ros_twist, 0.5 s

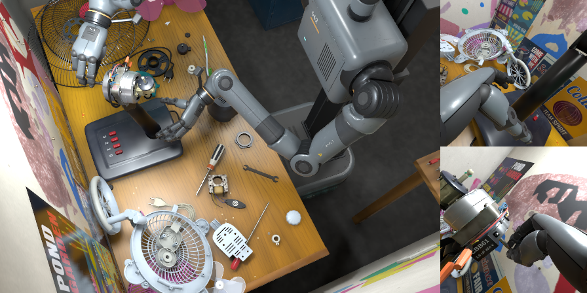R 766 -61 400, 36 37 -86, 46 73 50, 2, tips 16 38 123, 24 57 125, 6 55 125, -14 43 56. L 608 -19 155, 85 -34 -40, -33 -94 7, 96, tips 17 13 122, 29 -106 123, 6 -107 124, -18 -107 121. Base. Camera 675 587 1384, -16 -35 -93, -94 33 4

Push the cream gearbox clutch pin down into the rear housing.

right_twist: {linear: {x: 0.000, y: 0.000, z: 0.000}, angular: {x: 0.00, y: 0.00, z: 0.00}}
right_gripper: {position: 0.000}
right_thumb: {thumb_x: 0.003, thumb_y: 0.000, thumb_z: 0.000}
right_index: {index_x: 0.000, index_y: 0.000, index_z: 0.000}
right_middle: {middle_x: 0.000, middle_y: -0.002, middle_z: -0.002}
right_ring: {ring_x: 0.000, ring_y: 0.000, ring_z: 0.000}
left_twist: {linear: {x: 0.029, y: -0.005, z: -0.019}, angular: {x: 0.00, y: 0.00, z: 0.00}}
left_gripper: {position: 0.083}
left_thumb: {thumb_x: 0.000, thumb_y: -0.023, thumb_z: 0.004}
left_index: {index_x: -0.003, index_y: 0.020, index_z: 0.002}
left_middle: {middle_x: 0.000, middle_y: 0.021, middle_z: 0.000}
left_ring: {ring_x: 0.003, ring_y: 0.021, ring_z: 0.001}
cmd_vel: {linear: {x: 0.000, y: 0.000}, angular: {z: 0.000}}
